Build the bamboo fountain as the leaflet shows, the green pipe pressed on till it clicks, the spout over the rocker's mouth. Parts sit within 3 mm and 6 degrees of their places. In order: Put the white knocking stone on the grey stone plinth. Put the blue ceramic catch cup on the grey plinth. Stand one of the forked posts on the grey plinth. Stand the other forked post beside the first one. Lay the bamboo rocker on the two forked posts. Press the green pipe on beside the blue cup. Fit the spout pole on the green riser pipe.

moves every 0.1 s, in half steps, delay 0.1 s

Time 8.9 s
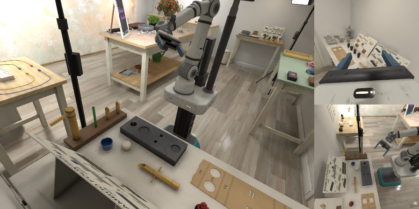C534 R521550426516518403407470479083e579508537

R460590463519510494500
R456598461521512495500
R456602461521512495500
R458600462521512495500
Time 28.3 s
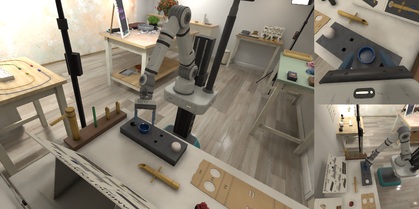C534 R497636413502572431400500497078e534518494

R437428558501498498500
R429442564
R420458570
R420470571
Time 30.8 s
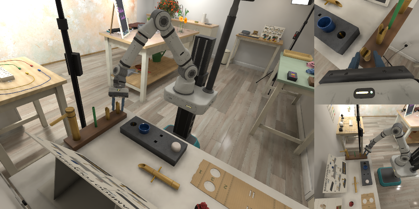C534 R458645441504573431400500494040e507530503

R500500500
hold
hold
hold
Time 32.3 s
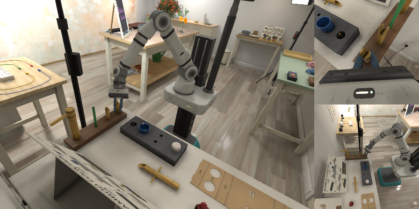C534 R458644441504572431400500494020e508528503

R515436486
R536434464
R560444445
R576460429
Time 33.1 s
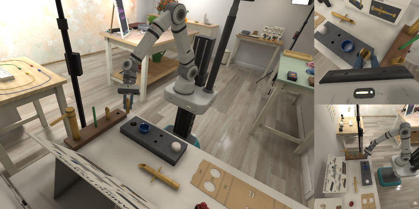C534 R479627421504573431400500494020e529518499

R584498424
R585502422
R583506421
R582512423
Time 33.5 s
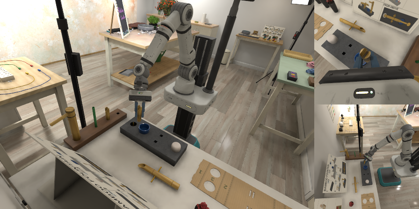C534 R496627405505573432400500493020e536518492

R581516427498498499500
R572528434
R559536447
R535536468
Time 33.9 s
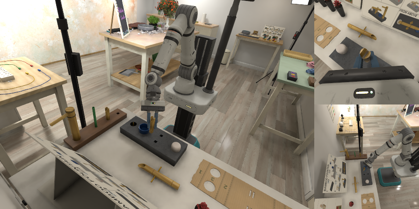C534 R511631391505573431400500492020e540521483

R515528486
R503516499
hold
hold
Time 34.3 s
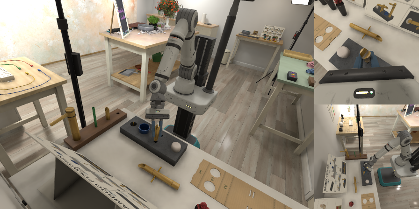C534 R514636388505572431400500492020e539523480

hold
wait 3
R499502502
R499506502
R501510503
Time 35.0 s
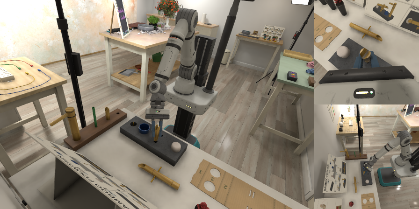C534 R514636388505572431400500492020e539523480

R501510503502498501500
R501510503
R499510502
R499512502
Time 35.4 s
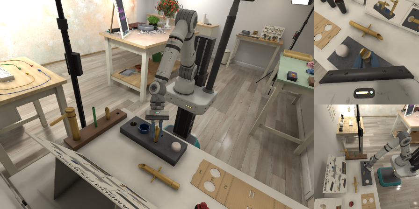C534 R514639388506573432400500492020e539524478

R500512500
R500512500
R500510500
R500510500
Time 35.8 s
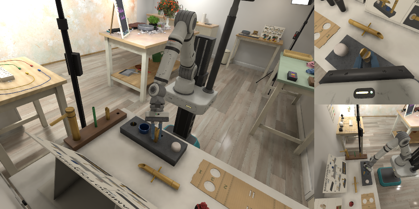C534 R514641388506573432400500492020e538525477

R500512500
R500512500
R500508500
R500504500
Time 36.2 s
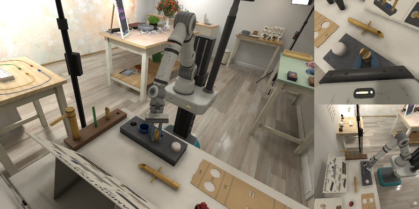C534 R514643388506573432400500492020e537526476

hold
hold
R500502500500500500514
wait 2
R500502500
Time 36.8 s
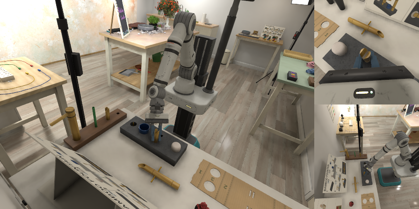C534 R514644388506573432400500491024e537526475

hold
hold
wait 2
R499490508500500500512
R499478521
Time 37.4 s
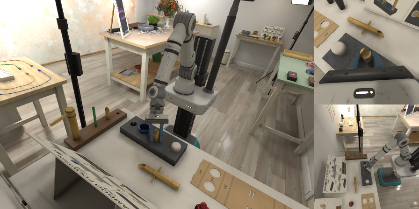C534 R514644389506573432400500491035e537526476

R495454539
R490436552
R477420553
R464414547500498500500
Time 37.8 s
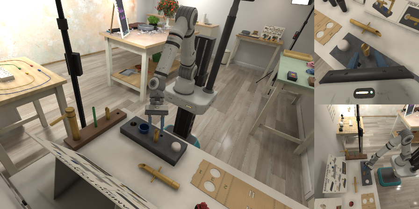C534 R512632398506573431400500492046e540519488

R449410537
R440410532500496500500
R433412534500496500500
R428418536500496500500
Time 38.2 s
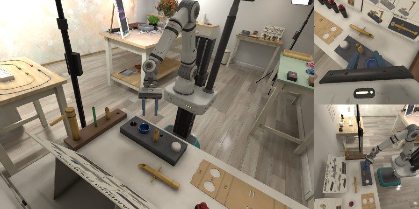C534 R501614405507573432401500489046e543513500

R420426540500496500500
R415436544500494500500
R407448548500494500500
R402462548500494500500
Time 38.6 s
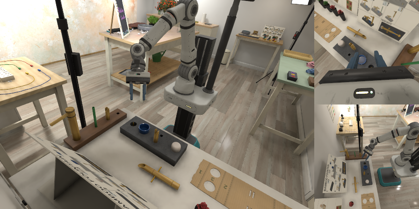C534 R484600415510572432401500486046e540513506

R400480550500494500500
R399498552500494500500
R402520550500494500500
R407542548502494501500
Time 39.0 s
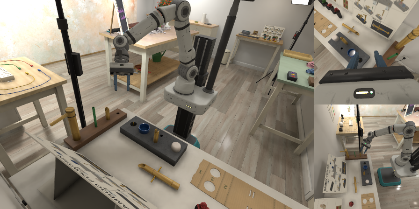C534 R464599425513573432402500481046e528517506

R420566542
R432584536500496500500
R450598527
R463606521500498500500
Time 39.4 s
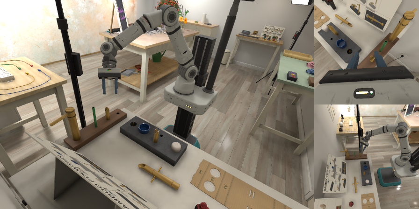C534 R449615432515573433402500478046e513525504

R476602513502498501500
R484592509
R492568506
R496546505
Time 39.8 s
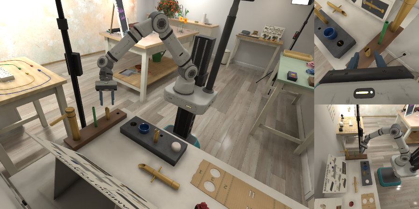C534 R445633434516573434403500477046e503533501

R499522502
hold
hold
hold
hold
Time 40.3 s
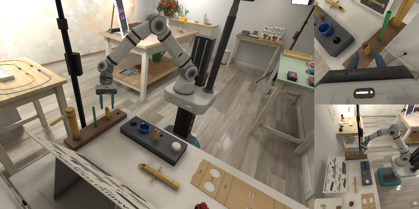C534 R445636435516573434403500477046e502535501

R501504496500498500494
R504512489
R505522479498500499500
R506530470498500499500
R507530468
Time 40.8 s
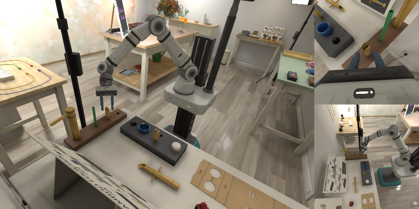C534 R446639432516573433403500477040e500537498

R507528473
R507522481
R505516487
R503508492
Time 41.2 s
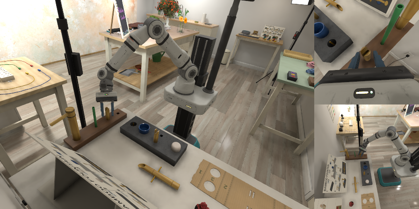C534 R447644427516573433403500476040e499540495

hold
R500500500
R500500500
hold
R500498500500500500470
hold
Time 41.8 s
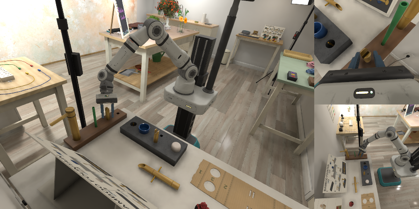C534 R447645426516573433403500476040e499540494

hold
R500500500
hold
hold
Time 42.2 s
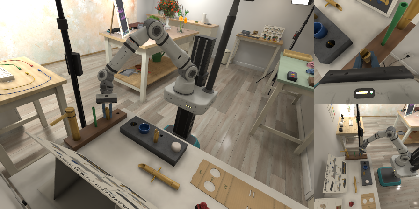C534 R447645426516573433403500476020e499540494

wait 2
R500488500
R500472500
R507448498
R519434494
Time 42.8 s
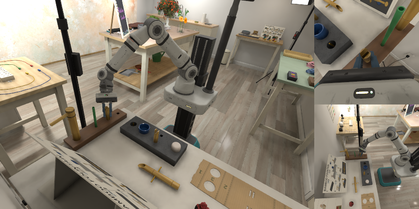C534 R447643426516573433403500476020e500539495

R551434482
R580446471
R600460463500498500500
R606470463
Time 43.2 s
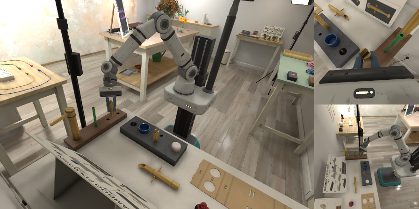C534 R459630422516573433403500476020e513528496

R608480464
R609486462
R609492462
R609496462500498500500
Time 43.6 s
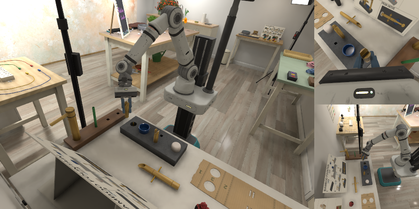C534 R481626414517573433403500476020e526521495

R609502462
R611506463
R609512462
R606516465
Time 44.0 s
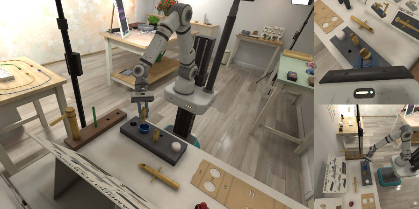C534 R503627406517573433403500475020e537518492

R596526468
R580534473
R550536484
R522532493500498500500
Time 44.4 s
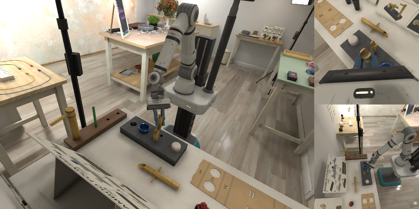C534 R521633400517573433403500475020e541519487

R504518499
hold
hold
hold
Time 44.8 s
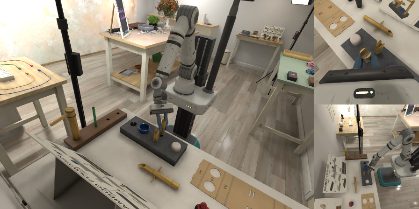C534 R522636399517573434403500474020e541520485

hold
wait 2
R500502500
R497506501
R497510501501502498500
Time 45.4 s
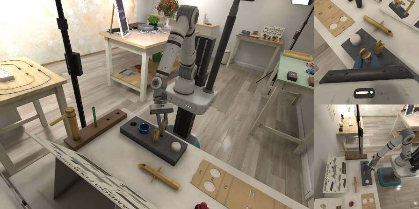C534 R522636399517573433403500474020e540520485

R497512501
R498512499
R498512499500502500500
R500510500
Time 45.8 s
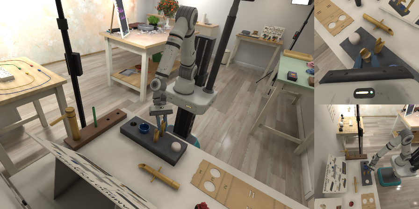C534 R522639399517573433403501476020e539521483

R501510503
R500512500
R500512500
R500512500
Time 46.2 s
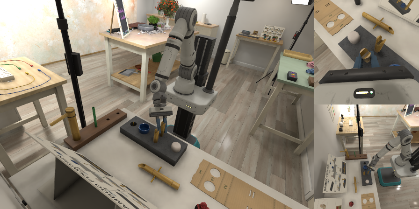C534 R522641399517573433403501476020e538522482

R499510502
R500512500
R500510500
hold
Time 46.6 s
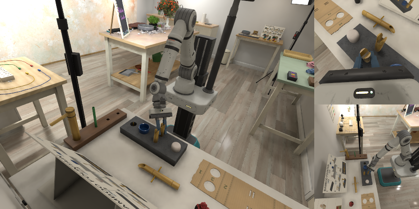C534 R522643399517572433403501476020e537523481

hold
R499502502500500500514
hold
hold
hold
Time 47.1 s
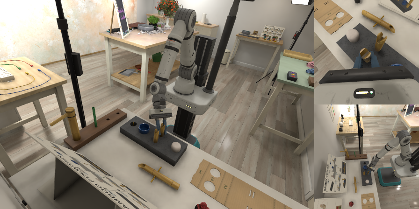C534 R522644399517572433403501476025e537523480

hold
hold
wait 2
R499490508
R495476520
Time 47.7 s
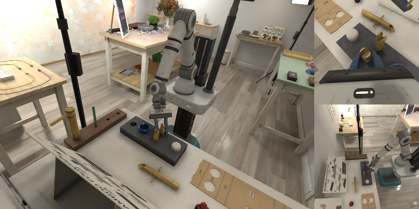C534 R522644399517572433403501476034e537523481

R491454537
R488432547498498499500
R490410528498490499500
R494400498498482499500
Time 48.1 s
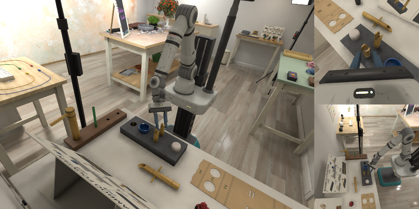C534 R520633407518572433403501475034e542516493

R501416449496472499500
R505442415494466498500
R507472390493462495500
R507488384493460495500
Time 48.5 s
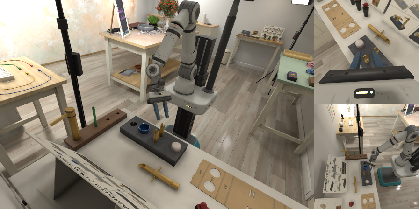C534 R520618396531570436410500456034e540518489

R508508386493460495500
R507524388493462495500
R507544394493466495500
R507558403493468495500
